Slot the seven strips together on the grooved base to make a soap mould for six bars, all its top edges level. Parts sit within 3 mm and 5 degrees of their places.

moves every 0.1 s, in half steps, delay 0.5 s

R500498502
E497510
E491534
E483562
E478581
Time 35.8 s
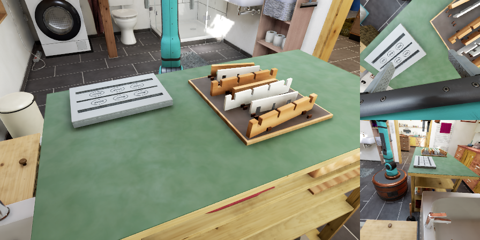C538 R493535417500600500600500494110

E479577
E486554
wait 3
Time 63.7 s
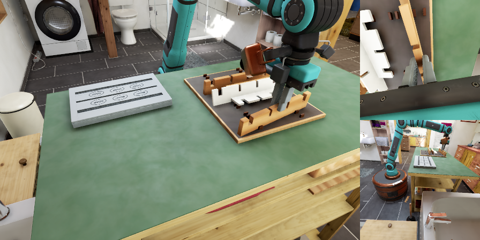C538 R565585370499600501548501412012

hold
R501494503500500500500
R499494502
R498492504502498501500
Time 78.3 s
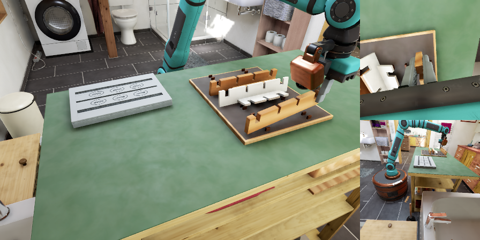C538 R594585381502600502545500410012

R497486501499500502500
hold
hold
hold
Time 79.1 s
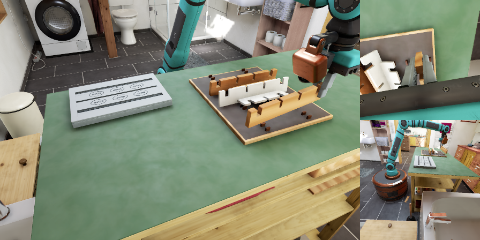C538 R593581381501600500544500410012

R496430503
R492432503
R480444504
R455464509499502502500
R428480514
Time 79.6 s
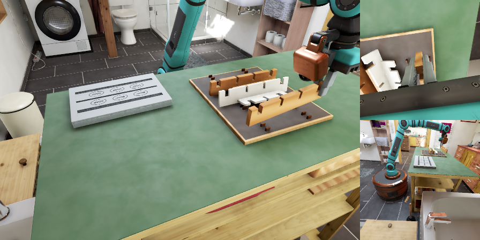C538 R593578381501600500544500410012

R396490520
R375496524499502502500
R358498527
R351498528498502504500
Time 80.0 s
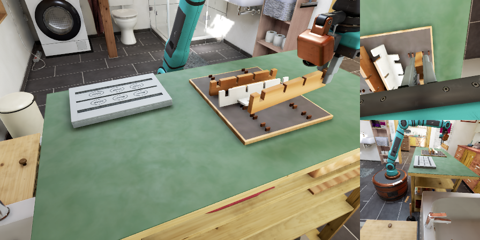C538 R591570381501600500544500410012

R347498528498502504500
R345498528498504504500
R347498529498504504500
R346500527
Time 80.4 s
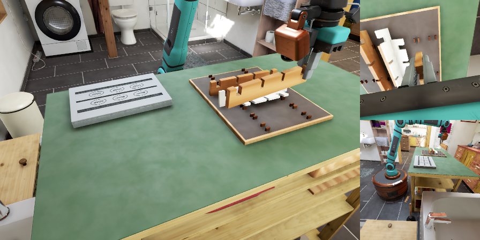C538 R575569384501600500543500410012

R346498528500502504500
R346498529500502504500
R346498529498504504500
R346500529
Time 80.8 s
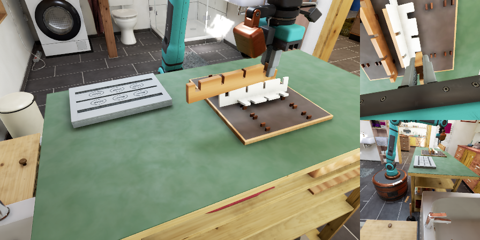C538 R552569388500600500542500409012

R345502527498504504500
R346506527
R347512527499502506500
R351518528
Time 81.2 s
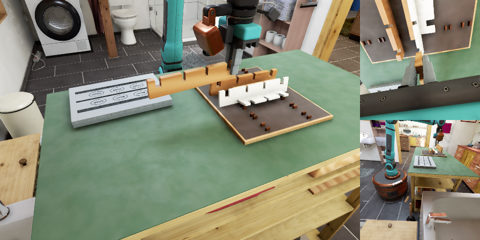C538 R532570391499600500541500409012

R363530526498502504500
R380540523
R413546515
R445548512
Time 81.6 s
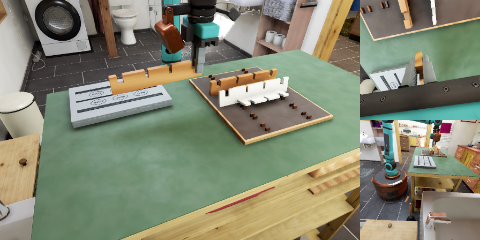C538 R509570395498600499539500408012

R474538506
R490528504
hold
R499506502
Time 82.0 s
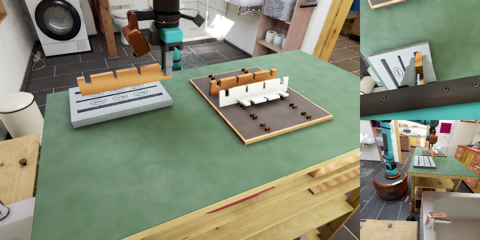C538 R487576399497600499538500408012

hold
hold
hold
hold
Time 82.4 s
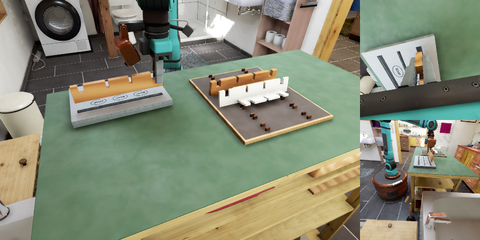C538 R484582400497600499538500408012

hold
hold
R502498501
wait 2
R497506501504500506500
R496514500507500509500
R494524500510498513500
R496530500512498514500
R497528501
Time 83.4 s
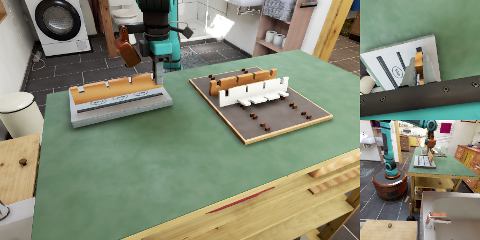C538 R484582400497600499538500408012

R499522502
R502516501
R502510501
R503506499
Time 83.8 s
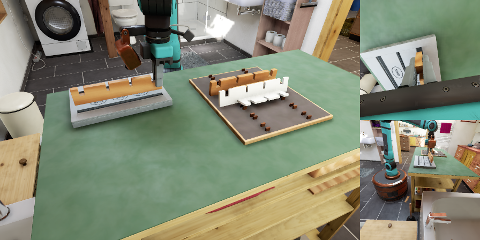C538 R484585399493600502539505408012

R504504500498500499500
R504502502494500498500
R506504502493500497500
R504504502492500494500
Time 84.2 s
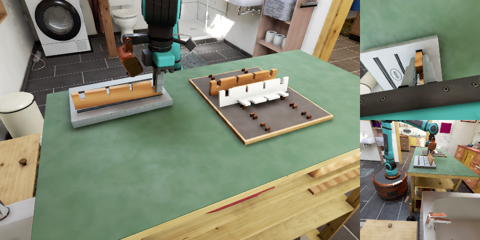C538 R483589399490599505539509408012

R503504503492500492500
R501502503491500492500
R499502502491500492500
hold
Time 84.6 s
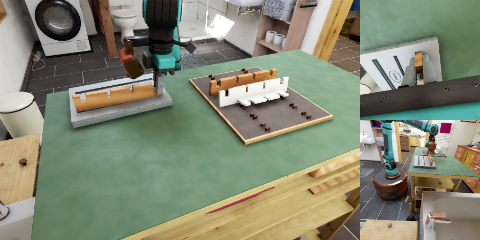C538 R484590399490599505539508408012

hold
R501502503
hold
hold
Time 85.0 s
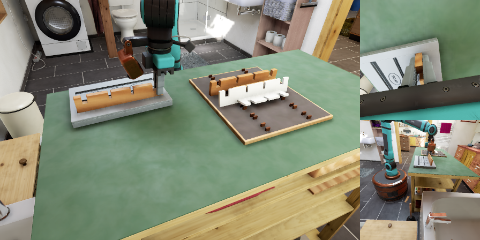C538 R484590400494600500539503408012

R501498503
hold
hold
hold
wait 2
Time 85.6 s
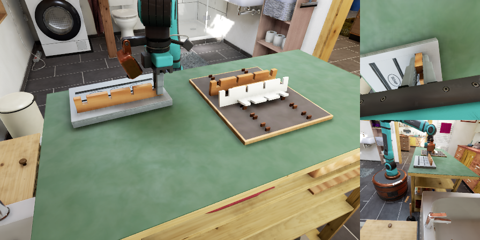C538 R484590400496600498539500408012

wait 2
R501496503500500500515
R501498503
hold
R499498502
hold
R499490502
R499480502
R499458502
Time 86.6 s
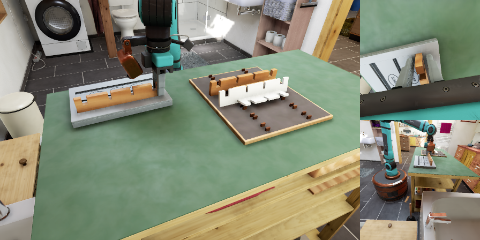C538 R484590400496600498539500408027

R499434502
R506424502
R518428503501500498497
R545444506499500497500
R576460510497500497500
R609472515495500496500
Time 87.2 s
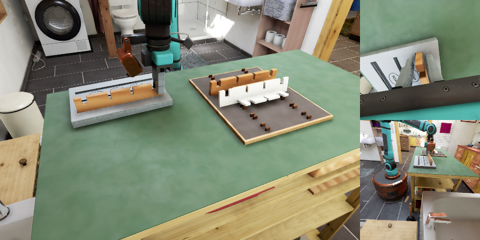C538 R484588400496600499539500408027

R635480520493500495500
R650488520493502495500
R658492521492502494500
R661496520492502494500
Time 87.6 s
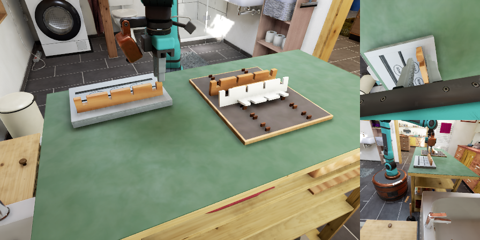C538 R487577400496600498539500408024

R662496522492502492500
R662496521492502492500
R662498521492502493500
R662498521490502492500
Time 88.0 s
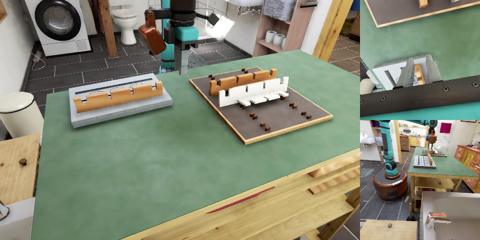C538 R507574402498600495539496408024

R662500520490502492500
R662500521490500492500
R662502521492500493500
R655504520492500493500
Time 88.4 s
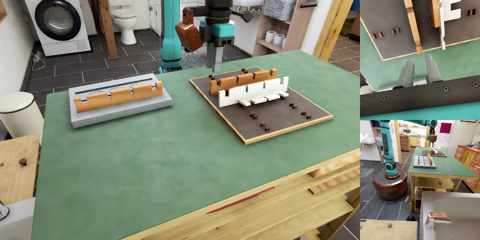C538 R531574405500600491537492408024

R647506519492502493500
R626510517
R599514515
R567516511
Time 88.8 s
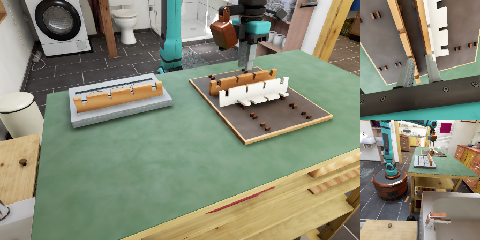C538 R555574408503599486536486408024

R538516506
R518512505
hold
hold
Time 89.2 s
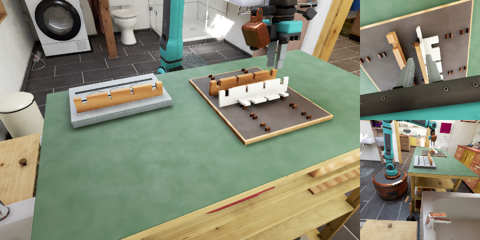C538 R577576411506598483535482408024

hold
hold
hold
hold
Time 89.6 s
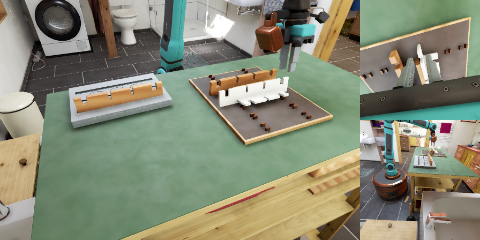C538 R584578411506598482535481408024

R497496501
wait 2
R497506501
R498518499
R498536495
R499550491
R499554491
R501550492498498499500
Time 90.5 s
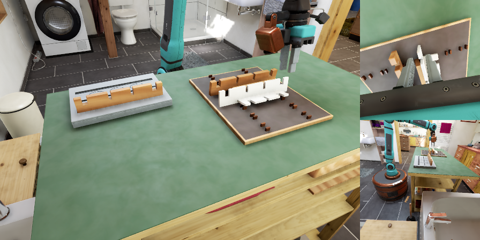C538 R584578411507598482535481408024

R500536496
R501524498
R500512500
hold
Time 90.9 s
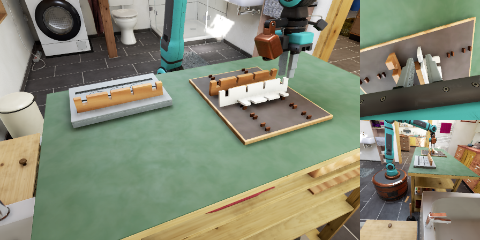C538 R584585410507598482535481408024

hold
R497498501500500500476
hold
hold
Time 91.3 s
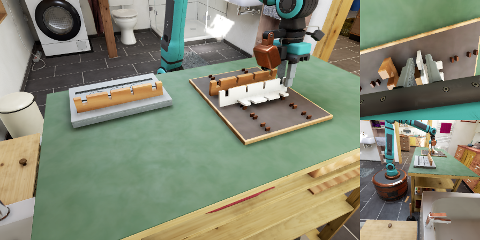C538 R584590409507598482536481409024

hold
hold
hold
R499494502
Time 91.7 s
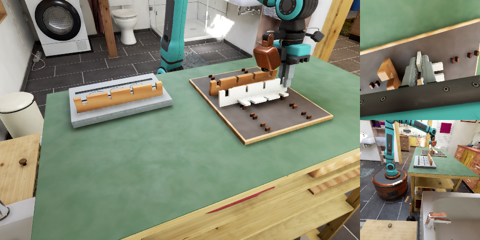C538 R584591409507598482536481409006

R499490504
R499486504
R496482505
R496482505
R497480503
R499480504
R499480504
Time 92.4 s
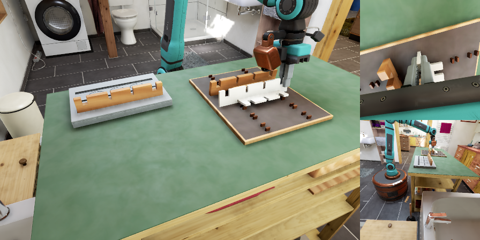C538 R584590409507598482536481409006

R499484504
hold
hold
hold
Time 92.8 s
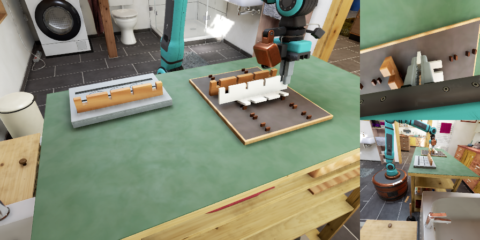C538 R584588410507598482536481409006

hold
R497484503
R497468503
R497444503
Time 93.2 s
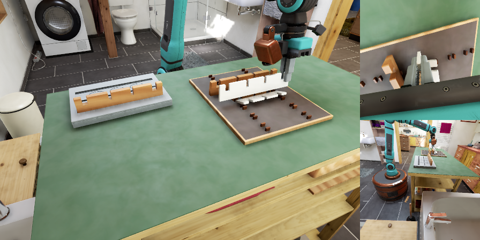C538 R584586410507598482536481409006

R497426503
R490424503
R478432502
R450450502502500501500
R419464503
R387476503504500501500
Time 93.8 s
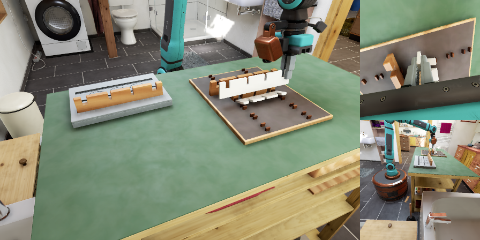C538 R584582410507598482536481409006

R365482505506500502500
R350488506507500505500
R345490506509498506500
R343494505509498506500
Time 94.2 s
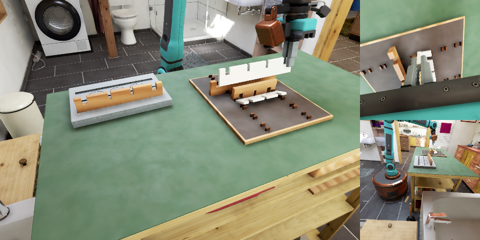C538 R580572410507598483536481409006

R341496504509498506500
R341498505509500506500
R341498505509500506500
R341498505509498506500
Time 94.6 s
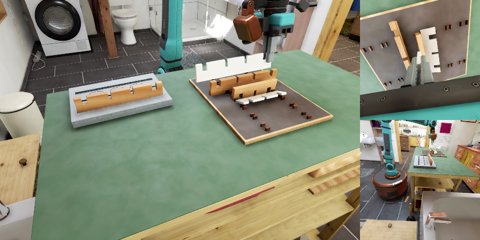C538 R560570410506599485536484408006

R341498505509498506500
R341498505509498506500
R342498507509498506500
R342500506508498506500
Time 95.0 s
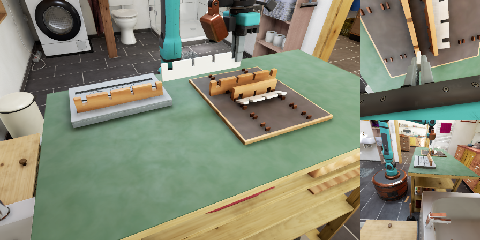C538 R537570411505599490537489408006

R344504505507498505500
R352506506507500505500
R366510504505500504500
R397516502
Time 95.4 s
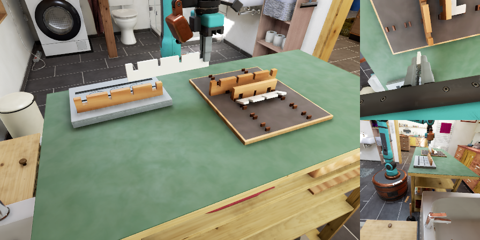C538 R513570411503600495538494408006

R426520501
R458522502
R480518502
R493512501
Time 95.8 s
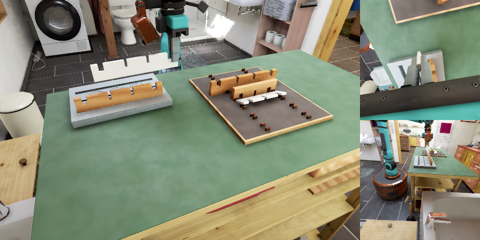C538 R491570412502600499539498408006

hold
hold
hold
hold
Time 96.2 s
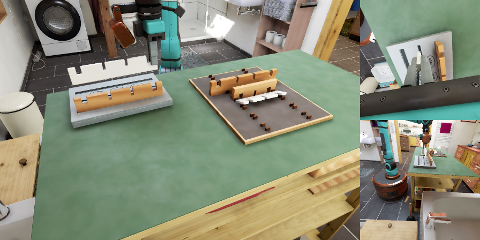C538 R479574412501600500539499408006

hold
hold
R501498503
hold
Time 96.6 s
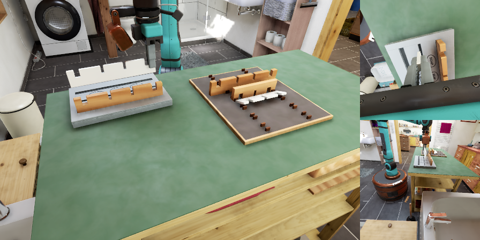C538 R479575412500600500539500408006

hold
R500508500501500503500
R501518498505500504500
R499538497508500508500
R498552499511500511500
R497554501509500510500
R498548504508500508500
R499536502
R499526502
R500516500
